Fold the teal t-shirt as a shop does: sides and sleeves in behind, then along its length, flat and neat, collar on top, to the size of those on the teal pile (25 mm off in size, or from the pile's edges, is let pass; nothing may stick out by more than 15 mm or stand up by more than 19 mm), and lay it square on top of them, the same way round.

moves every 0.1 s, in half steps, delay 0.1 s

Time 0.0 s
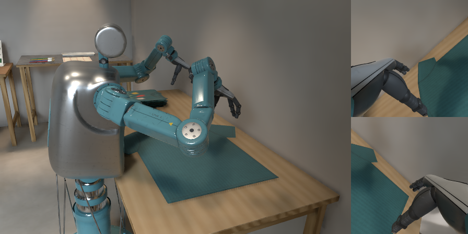C521 R549598510500600500592500538096t515488623i521606624m504606625e516591441 L512591614500600500408500462096t515512623i521394624m504394625e451588647

hold
L498500504500498500500
L492500512500496502500
L484500524502494502500e478488518
L476498536502492504500e468480526
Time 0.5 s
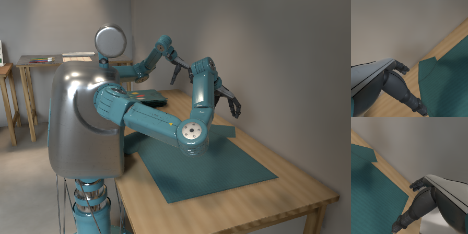C521 R549598510500600500592500538096t515488623i521606624m504606625e516591441 L511591616499600500408499460096t515512623i521394624m504394625e451588648

L465498550504488506500e458476532
L457498562504484508500e446474535
L451498573504480508500e438472535
L445496581504478510500e430472535
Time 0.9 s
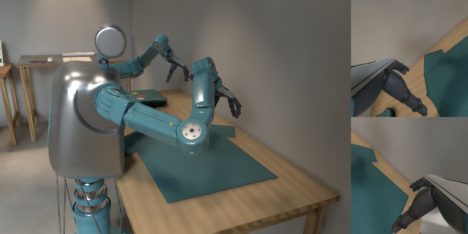C521 R549598510500600500592500538096t515488623i521606624m504606625e516591441 L504591627495600502413497451096t515512623i521394624m504394625e442583654

L443498583506478510500e432476529
L443498583506478510500e430478525
L441498583506476510500e434478519
L441496585506476510500e434476515
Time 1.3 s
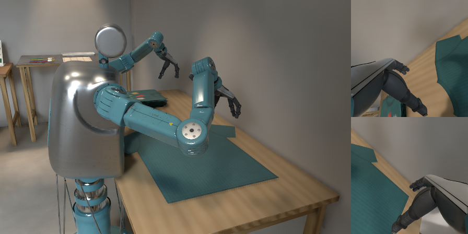C521 R549598510500600500592500538096t515488623i521606624m504606625e516591441 L491590645487599505422493438096t515512623i521394624m504394625e427578661

L443496585506478512500e440480511
L443498585506478512500e440486509
L443498585506478510500e446490505
L443498585506478510500e450492503
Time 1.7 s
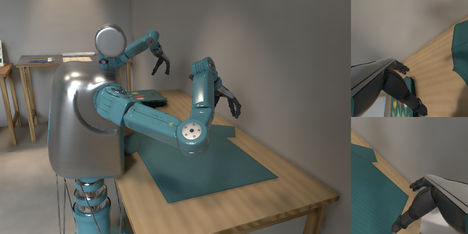C521 R549598510500600500592500538096t515488623i521606624m504606625e516591441 L480590661480598506433490427096t515512623i521394624m504394625e414574663

L441496585506476510500e456492502
L443498585506476510500e462492500
L457498564506484508500
L480500530
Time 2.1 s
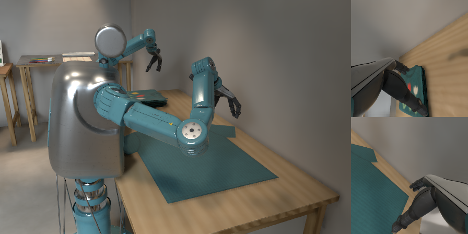C521 R549598511500600500592500538096t515488623i521606624m504606625e516591441 L467589681471596505448489415096t515512623i521394624m504394625e404573664

hold
hold
hold
L476498534502490504500
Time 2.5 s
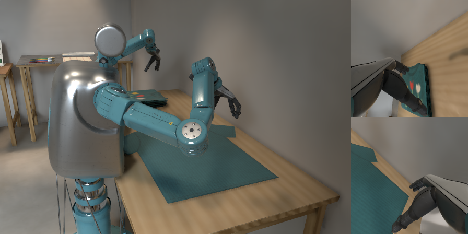C521 R549598510500600500592500538096t515488623i521606624m504606625e516591441 L466589683470595506449489415096t515512623i521394624m504394625e403573664

L453498569504480508500
L441498587506476510500
L443498585506478510500
L447498579506480510500
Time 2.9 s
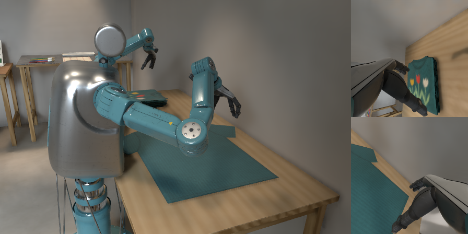C521 R549598511500600500592500538096t515488623i521606624m504606625e516591441 L456589696464593504462489408096t515512623i521394624m504394625e400573664

L451498573506482508500
L457498562506484506500
L465498550506486506500
L476500534504490504500
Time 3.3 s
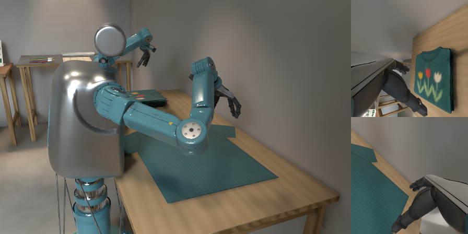C521 R549598510500600500592500538096t515488623i521606624m504606625e516591441 L447588709459591502473490404096t515512623i521394624m504394625e399573664

L486500522502494504500
L492500512502498502500
hold
hold
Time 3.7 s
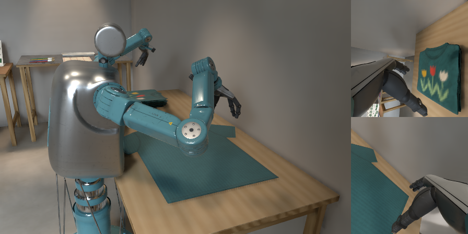C521 R549598510500600500592500538096t515488623i521606624m504606625e516591441 L443588715457590501478491403096t515512623i521394624m504394625e399573664

hold
B498499500
B491497500
B481494500
B471491500
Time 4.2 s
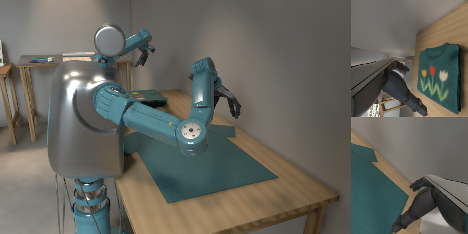C521 R548598510500600500592500538096t515488623i521606624m504606625e515591440 L443588714457590501478491403096t515512623i521394624m504394625e398573663

B462488500
B455485500
B448483500
B443481500
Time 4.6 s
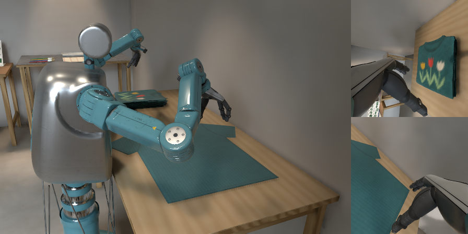C521 R535598499500600500592500538096t515488623i521606624m504606625e502591430 L430588703457590501478491403096t515512623i521394624m504394625e385573652

B439480500
B437480500
B436480500
B437480500
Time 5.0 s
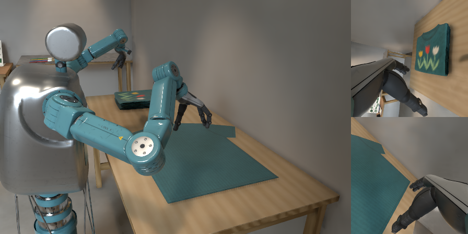C521 R514598481500600500592500538096t515488623i521606624m504606625e481591412 L409588685457590502478491403096t515512623i521394624m504394625e364573634

B440480500
B444481500
B449483500
B455486500
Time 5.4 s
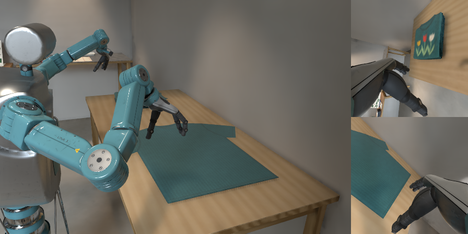C521 R493598462500600500592500538096t515488623i521606624m504606625e460591393 L387588667457590502478491403096t515512623i521394624m504394625e343573616

B463488500
B472491500
B482494500
B491497500
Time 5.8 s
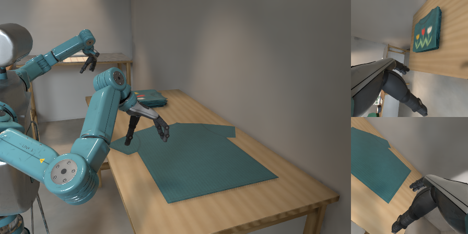C521 R479598451500600500592500538096t515488623i521606624m504606625e446591382 L373588655457590502478491403096t515512623i521394624m504394625e329573604

hold
hold
hold
hold
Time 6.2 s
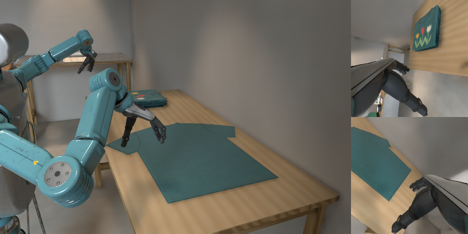C521 R477598450500600500592500538096t515488623i521606624m504606625e444591380 L372588654457590502478491403096t515512623i521394624m504394625e328573603

R502502500t500501500i500499500m500499500 L502502494500502498500t500499500i500501500m500501500
R504508502t500506501i500494501m500493500e498494494 L508508488498506498500t500494501i500506501m500507500
R508514504t500511501i500489501m500488500e496492490 L516514478498510496500t500489501i500511501m500512500
R512518506t500514501i500486501m500488500e496496492 L522516468498512494500t500485501i500514501m500512500
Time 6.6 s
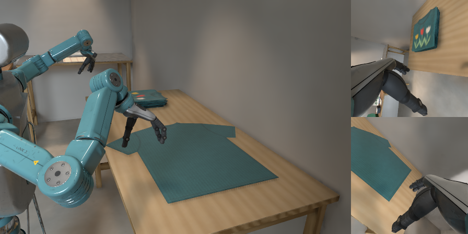C521 R478599450500600500592500538096t515490623i521603625m504605625e444590380 L373589653458591502476491403096t515510623i521397625m504396625e327573603

R514526508t500513500i500488500m500488500 L528522458496516492500t500487500i500512500m500512500
R518532510t500512500i500489500m500488500 L533528450494520492500t500488500i500511500m500512500
R520534512t500512500i500489500m500488500 L537532446492522490500t500488500i500511500m500512500
R520536512t500513500i500488500m500488500 L541532442492524490500t500488500i500512500m500512500
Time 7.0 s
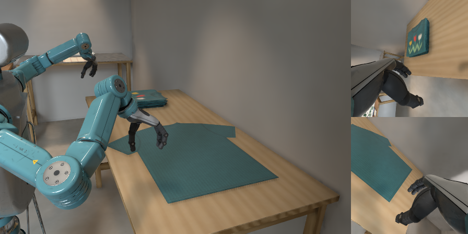C521 R481604451500600500592500538068t515506624i521588625m504589625e444591379 L378593645463593505465490407067t515494624i521412625m504411625e323575602

R520536512t500504500i500498500m500499500 L541534440494524490500t500496500i500502500m500501500
R522536512t501515498i500492499m500496499 L541534440494524488500t501485498i500508499m500504499
R522538514t500501500i500497500m500496500 L541534440492524488500t500499500i500503500m500504500
R522538512t500502500m500495500 L541532440492524488500t500498500m500505500
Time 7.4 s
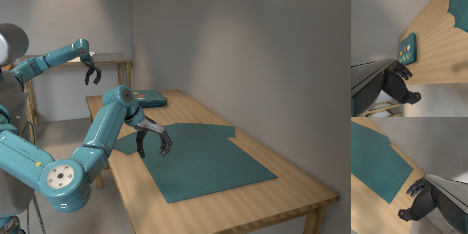C521 R485611454500600500592500538048t515517624i521579625m504581625e444594381 L387601632471595507448490415048t516483624i521421625m504419625e320576602

R522536512t500501500i500498500m500499500 L541532442492524490500t499500500i500502500m500501500
R520536512t501515497i500490498m500497499 L539534442494524490500t501485497i500510498m500503499
R520536514t500499500i500500499m500499500 L541534440494524488500t500501500i501500500m500501500
R522538512i500503501 L541534440492524488500i500497501
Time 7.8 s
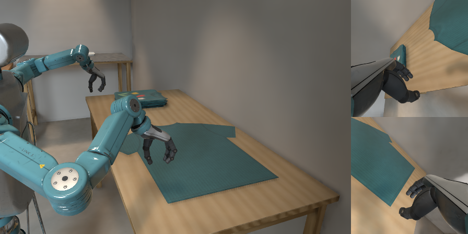C521 R490619457500600500592500538037t516523624i521573625m504577625e444597383 L396608620479598507434491426037t515477624i521427625m504424625e319577602

R522538512i500506501 L541534442492524488500i500494501
R522536512 L541534442492526490500
R520536512 L541534440494526490500
R520536512 L541534442494524488500
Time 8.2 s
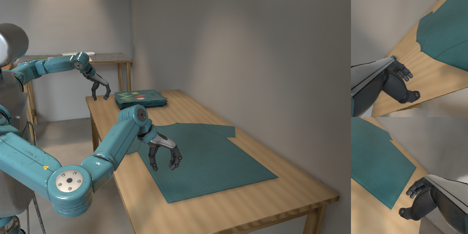C521 R494626459500600500592500538041t515519624i521575625m504576625e444600385 L404614609487599505422493437041t515481624i521425626m504425625e320578602

R520534512 L539534444494522488500
R520532510 L535530448494522490500
R516528508 L530526456494518492500
R512522508 L524522464496514494500e512502502
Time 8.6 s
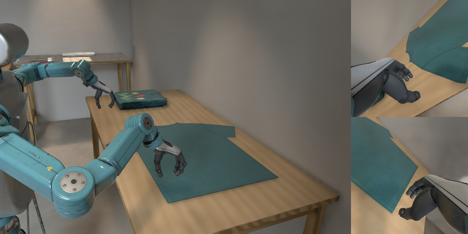C521 R498634462500600500592500538042t515519624i521575625m504576625e444603388 L413622596496600502411497454042t515481624i521425625m504425625e323581602

R508516506 L518514474496510494500
R506510504 L512508484498508496500
R504504502
L502502498
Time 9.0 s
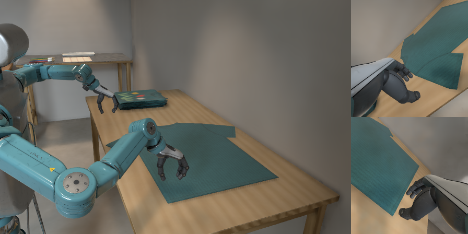C521 R500638463500600500592500538042t515519624i521575625m504576625e445605390 L417625590500600500408500461042t515481624i521425625m504425625e325581603

L500500500
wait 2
R500504500 L502506494
R502510502 L508512486
R506518502 L512522474
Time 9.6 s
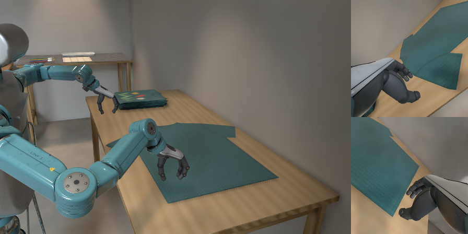C521 R501638463500600500592500538042t515519624i521575625m504576625e445605390 L418626589500600500408500462042t515481624i521425625m504425625e325582603

R508524504 L516532466
R510530506 L518542460
R510534506 L520550456
R508538504 L518554458
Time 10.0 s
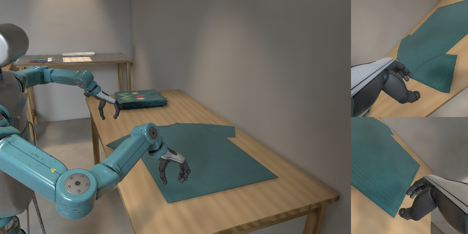C521 R502642464500600500592500538042t515519624i521575625m504576625e444606391 L420631584500600500408500462042t515481624i521425625m504425625e331585603

R506538504 L516556462
R504536504 L514556468
R502536502 L514558472
R502536500 L512558474
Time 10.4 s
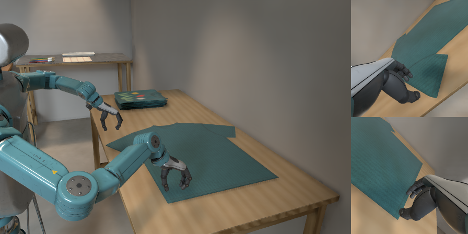C521 R504651465500600500592500538042t515519624i521575625m504576625e444609393 L424644574499600500408500462042t515482624i521425625m504425625e338591602

R502534500 L508558478
R500528500 L504550488e512516494
R500522500 L502540496
R500514500 L500528498
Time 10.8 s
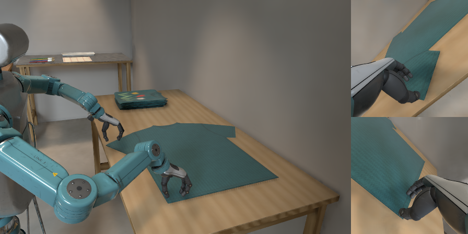C521 R504658465500600500592500538042t515519624i521575625m504576625e442612393 L426656570499600500408499462042t515482624i521425625m504425625e342596600

R500510500 L500520500
R500506500 L500510500
hold
hold
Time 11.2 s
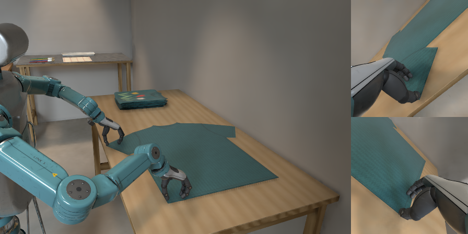C521 R504660465500600500592500538042t515519624i521575625m504575625e442612393 L426660570500600500408500462042t515482624i521425625m504425625e343598600

R502504500t500505500i500496500m500496500 L502502502t500495500i500505500m500505500
R504504502 L504502502
R504504502i500496500m500496500 L506502502i500505500
R504504502t500504500i500496500m500496500 L504502502t500496500i500505500m500505500
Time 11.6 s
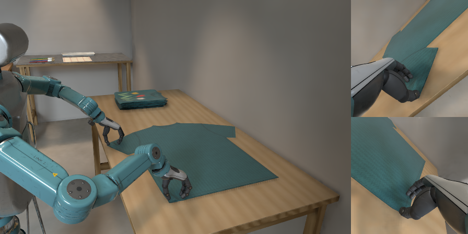C521 R505660465501600501592499538035t515522624i521572625m504572625e442612394 L427660570500600500408500462034t515478624i521428625m504428625e343598600

Rt500504500i500496500m500496500 L504502502t500496500i500505500m500505500
R504504502i500496500 L506502502i500505500
Rt500504500i500496500m500496500 L506502502t500496500i500505500m500505500
R504504500i500496500 L504502502t500496500i500505500m500505500
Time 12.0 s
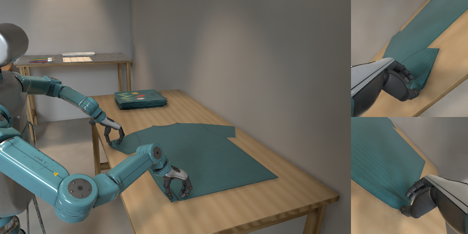C521 R505660466500600501592499538028t515526624i521568625m504568625e443612395 L428660571500600500408500462027t516475624i521433625m504433625e343598600

R504504500t500504500i500496500m500496501 L504502502i500506500m500505500
R504504502t500504500i500496500m500496501 L506504502t500496500i500506500m500505500
R504504502t499504500i500496500m500496500 Lt499496500i500506500m500505500
R504506502t499504500i500496500m500495500 L504502500t499496500i500506500m500505500
